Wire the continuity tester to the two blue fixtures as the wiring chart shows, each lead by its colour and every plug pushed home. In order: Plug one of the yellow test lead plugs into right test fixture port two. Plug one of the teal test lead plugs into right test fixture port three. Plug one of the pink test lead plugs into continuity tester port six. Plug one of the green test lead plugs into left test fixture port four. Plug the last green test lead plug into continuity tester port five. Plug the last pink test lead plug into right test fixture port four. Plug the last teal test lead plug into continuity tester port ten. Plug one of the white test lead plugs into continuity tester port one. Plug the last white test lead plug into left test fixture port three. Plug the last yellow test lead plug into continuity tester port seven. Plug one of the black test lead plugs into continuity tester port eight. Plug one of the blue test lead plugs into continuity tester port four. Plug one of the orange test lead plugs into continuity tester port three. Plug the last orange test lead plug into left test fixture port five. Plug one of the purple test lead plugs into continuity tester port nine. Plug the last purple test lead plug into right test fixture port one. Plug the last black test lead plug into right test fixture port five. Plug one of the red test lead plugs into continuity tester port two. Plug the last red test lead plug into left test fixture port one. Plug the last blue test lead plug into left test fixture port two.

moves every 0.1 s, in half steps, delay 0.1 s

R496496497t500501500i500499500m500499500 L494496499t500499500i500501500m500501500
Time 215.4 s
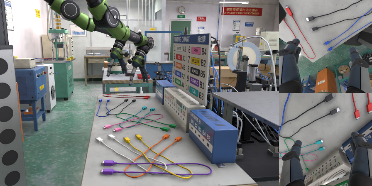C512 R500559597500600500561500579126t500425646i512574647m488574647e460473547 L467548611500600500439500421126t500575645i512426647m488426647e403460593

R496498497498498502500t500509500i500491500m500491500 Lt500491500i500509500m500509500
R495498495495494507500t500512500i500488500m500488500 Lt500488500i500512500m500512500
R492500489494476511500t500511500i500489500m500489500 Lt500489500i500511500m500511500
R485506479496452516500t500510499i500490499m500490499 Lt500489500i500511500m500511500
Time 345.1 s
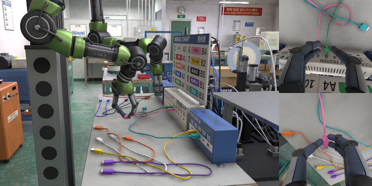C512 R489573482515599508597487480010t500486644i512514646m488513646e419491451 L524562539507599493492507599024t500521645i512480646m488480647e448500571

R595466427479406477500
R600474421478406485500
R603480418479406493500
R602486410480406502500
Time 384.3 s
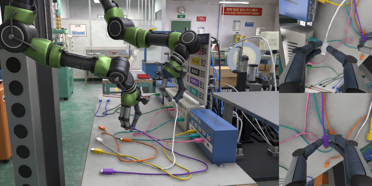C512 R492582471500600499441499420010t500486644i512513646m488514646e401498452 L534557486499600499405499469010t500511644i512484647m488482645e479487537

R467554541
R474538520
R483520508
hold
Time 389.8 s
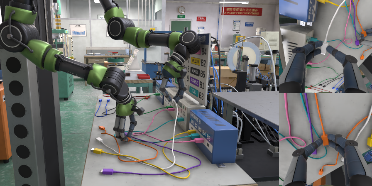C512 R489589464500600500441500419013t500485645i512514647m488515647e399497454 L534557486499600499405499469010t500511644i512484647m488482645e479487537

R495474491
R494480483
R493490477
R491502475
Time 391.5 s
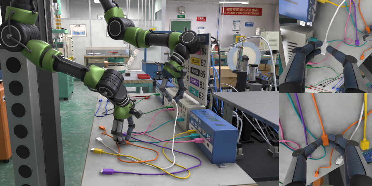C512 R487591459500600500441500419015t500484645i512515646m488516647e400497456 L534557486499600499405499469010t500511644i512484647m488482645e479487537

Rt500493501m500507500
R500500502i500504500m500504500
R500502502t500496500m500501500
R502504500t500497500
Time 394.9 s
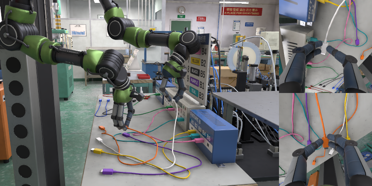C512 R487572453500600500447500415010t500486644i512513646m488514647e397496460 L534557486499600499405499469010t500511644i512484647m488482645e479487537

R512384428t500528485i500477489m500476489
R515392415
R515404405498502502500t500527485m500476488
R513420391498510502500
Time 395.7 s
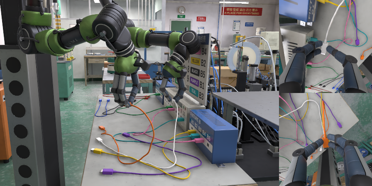C512 R492544422500600500438500421010t500486644i512513646m488514647e412499461 L534557486499600499405499469010t500511644i512484647m488482645e479487537

R491504372498574500500
R476518384498588500500
R467526393498596500500
R458528403498598500500
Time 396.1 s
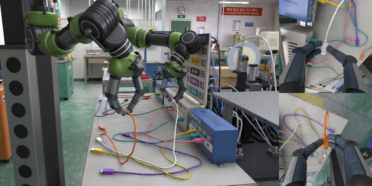C512 R490545400499600501409500458010t500486644i512513646m488514647e419500458 L534557486499600499405499469010t500510644i512484647m488482645e479487537

R453528409498600500500
R448528418496596501500
R446526427496592501500
R450522442496578501500
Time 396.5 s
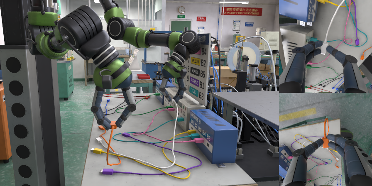C512 R484549387499600501400499503010t500486644i512513646m488514647e419500459 L534557486499600499405499469010t500510644i512484647m488482645e479487537

R456516458498562500500
R470510476498540500500
R482506488498522500500t500524488i500479490m500478490
Rt500519491i500483492m500482492
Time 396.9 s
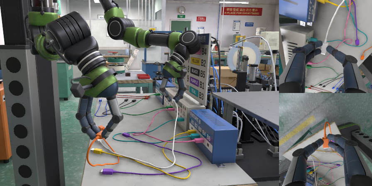C512 R478552380499600501406499535009t500487644i512513646m488514647e419500461 L534557486499600499405499469010t500510644i512484647m488482645e479487537

Ri500484493
Rt500517492m500482492
Ri500497499
L494498503
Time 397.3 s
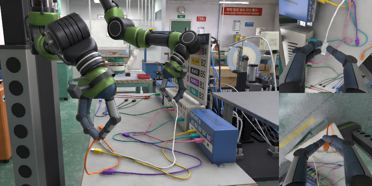C512 R477553380499600501407499537001t500490643i512501641m488516647e418500461 L534557486499600499405499469010t500510644i512484647m488482645e479487537

L470500504500498498500
L440500506497496496500
L403496513495494493500
L376492521493498491500
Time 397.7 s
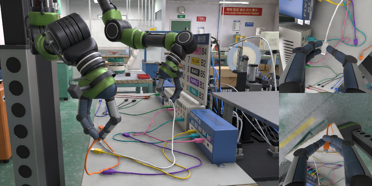C512 R477553380499600501407499537001t500490643i512501642m488516647e418500461 L529557486501600499405500468010t500510644i512484647m488482645e475489538

L356490536488508484500
L347492549481522478500
L348500567478544473500
L354508582480562468500
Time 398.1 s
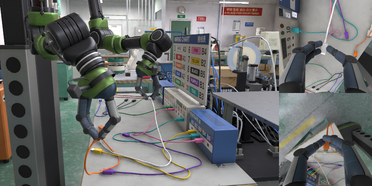C512 R477553380499600501407499537001t500490643i512501642m488516647e418500461 L508556491510599491404507473010t500510644i512484647m488482645e453498551

L369518603487578467500
R500498502 L385520619493586467500
L407518634502590469500
L427512643508592473500
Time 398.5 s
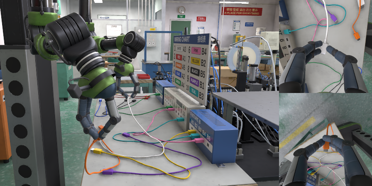C512 R477552380499600501407499537001t500490643i512501642m488516647e418500461 L488559507521595477404525513010t500510644i512484647m488482645e429499570

L453506644515592476500
L475506643522590481500
L497508644527586488500
L514514645532580496500
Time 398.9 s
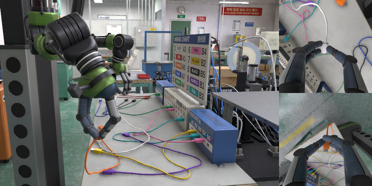C512 R477552380499600501407499537001t500490643i512501642m488516647e418500461 L481561529521594472426534558010t500510644i512484647m488482645e411494581

L530518649535576503500
L549520649537572505500
L572524642533574506500
L592528631527578504500
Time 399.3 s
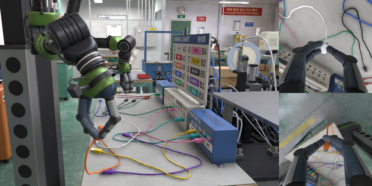C512 R477552380499600501407499537001t500490643i512501642m488516647e418500461 L486563552511598481458522588010t500510644i512484647m488482645e405493574

L611534618521576503500
L623540604516570502500
L629546585512554500500
L628548567508536499500
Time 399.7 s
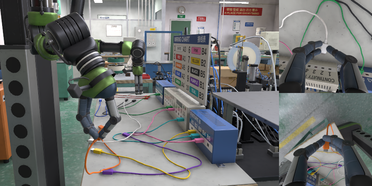C512 R477552380499600501407499537001t500490643i512501642m488516647e418500461 L502569570503599488496512599010t500510644i512484647m488482645e414497564

L616542549504520497500
L598534535
L565522521
hold
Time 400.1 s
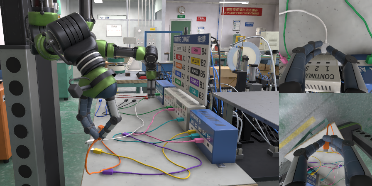C512 R477552380499600501407499537001t500490643i512501642m488516647e418500461 L520576578501599490508510599010t500510644i512484647m488482645e432500562

hold
hold
hold
hold
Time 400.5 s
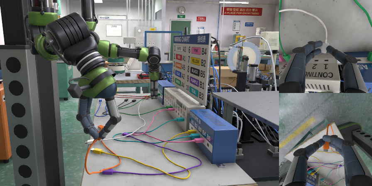C512 R477552380499600501407499537001t500490643i512501642m488516647e418500461 L522577579502599490508510599010t500510644i512484647m488482645e436500562

hold
hold
L498498500498482500500
L498498500494464503500
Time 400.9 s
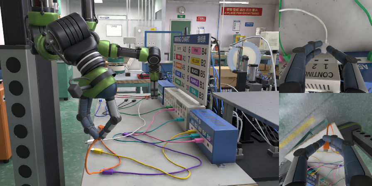C512 R477552380499600501407499537001t500490643i512501642m488516647e418500461 L523577579502599490508510599010t500510644i512484647m488482645e436500562

L498496502493452505500
L500498502493452505500
L500498502495464505500
L498498500
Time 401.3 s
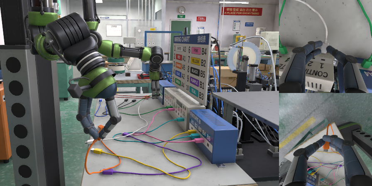C512 R477552380499600501407499537001t500490643i512501642m488516647e418500461 L523577579503599487484513598010t500510644i512484647m488482645e439500563

hold
hold
hold
hold
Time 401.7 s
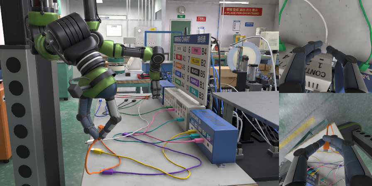C512 R477552380499600501407499537001t500490643i512501642m488516647e418500461 L523577579503599486478514597010t500510644i512484647m488482645e441500563

hold
L500500502
L508506503
L517512504500500498500
L525516503498502498500
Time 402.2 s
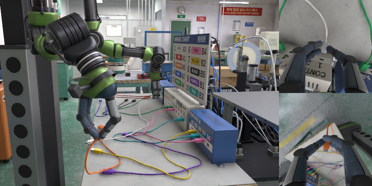C512 R477552380499600501407499537001t500490643i512501642m488516647e418500461 L523577579502599486478514597010t500510644i512484647m488482645e442500563

L529518502
L529514502
L525510503
L523504503500500498500
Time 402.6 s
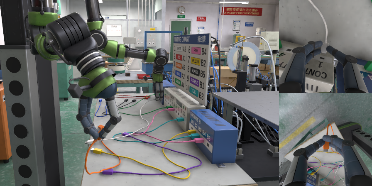C512 R477552380499600501407499537001t500490643i512501642m488516647e418500461 L528580579503599485479515597010t500510644i512484647m488482645e446500563

L521500503
L517500504
L519498504
L517498504
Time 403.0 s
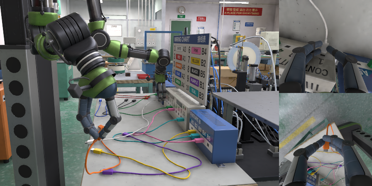C512 R477552380499600501407499537001t500490643i512501642m488516647e418500461 L532580580503599485479515597010t500510644i512484647m488482645e450499564

L516500502
L518498502
L519498504
L521498503500502498500
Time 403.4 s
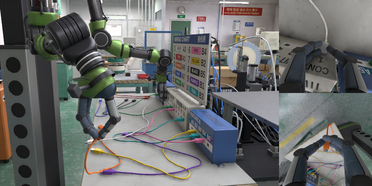C512 R477552380499600501407499537001t500490643i512501642m488516647e418500461 L533580580503599485479515597010t500510644i512484647m488482645e452499564

L521498503500504498500
L521498503500506500500
L523498503500506500500
L523498503500506500500
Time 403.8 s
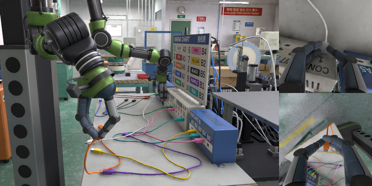C512 R477552380499600501407499537001t500490643i512501642m488516647e418500461 L533580580503599485482515597010t500511644i512484647m488482645e453499564

L523498503500504500500
L523498503500502500500
Ri500496498 L523498503500502500500
hold
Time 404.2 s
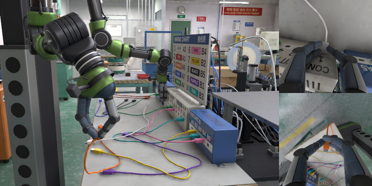C512 R476552380499600501407499537001t500490643i512501642m488516647e418500461 L533580580502599485486515598010t500511644i512484647m488482645e453499564

L522498501
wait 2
L512498500t500486493i500513495m500511496
L502498498t500499500i500501500m500501500
L498498498t500501500i500499500m500499500
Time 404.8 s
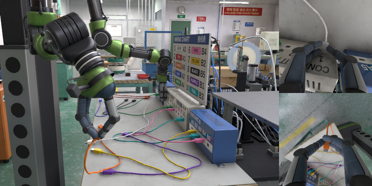C512 R477552380499600501407499537001t500490643i512501641m488516647e418500461 L533580580502599485487516598011t500511644i512484647m488482645e453499564

L498498498502498500500t500502500i500498500m500497500
L499498494510504501500
L499498490520510501500
L496500486525512503500t500501500
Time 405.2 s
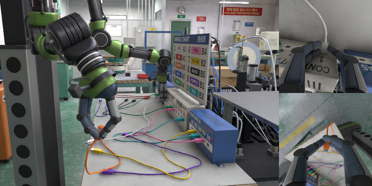C512 R477552380499600501407499537001t500490643i512501641m488516647e418500461 L533580580503599486487514598016t500514644i512481647m488480646e451499564

L494500489525512503500
L495500493518508502500t500500499m500501500
Lm500503500
Lm500504500
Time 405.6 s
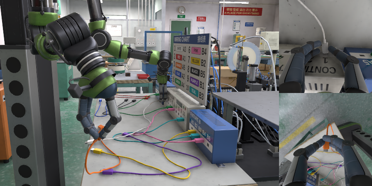C512 R477552380499600501407499537001t500490643i512501641m488516647e418500461 L533580579501600499493501600018t500515644i512481647m488479646e451499562

Lt500498499i500500499
Lm500502500
Lt500498500
Lt500504502i500505500m500502501
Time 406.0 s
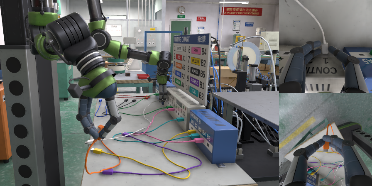C512 R477552380499600501407499537001t500490643i512501641m488516647e418500461 L533580579501600501494499600016t500515643i512480647m488482646e451499562

Lt500505502m500503501
Li500500499m500503501
Li500498499m500505500
Li500498500m500505500
